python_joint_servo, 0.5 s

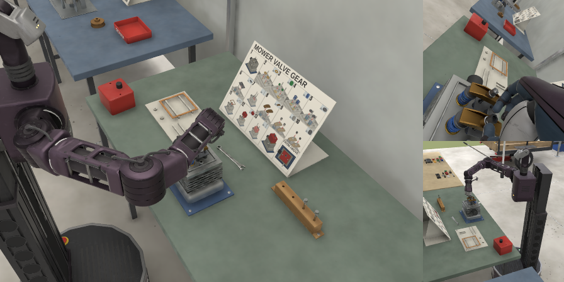R joints 102 49 -106 98 124 -55 -50, 478 -109 188, 1 -1 -100, 3 100 -1, 8, tips 15 25 91, 15 55 91, 6 36 62, -9 34 56, -18 33 50. Torso joints 653. Base. Camera 269 -965 1080, 20 68 -70, 96 -27 1
arm.servo_j([1.774, 0.849, -1.849, 1.716, 2.158, -0.967, -0.878])
arm.gripper.move(0.008)
arm.move_thumb(0.015, 0.025, 0.091)
arm.move_index(0.015, 0.055, 0.091)
arm.move_middle(0.006, 0.036, 0.062)
arm.move_ring(-0.009, 0.034, 0.056)
arm.move_little(-0.018, 0.033, 0.050)
torso.move(0.653)
base.move(0.000, 0.000, 0.000)

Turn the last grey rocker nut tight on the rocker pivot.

arm.servo_j([1.693, 0.764, -1.751, 1.548, 2.270, -1.217, -1.246])
arm.gripper.move(0.009)
arm.move_ring(-0.009, 0.034, 0.055)
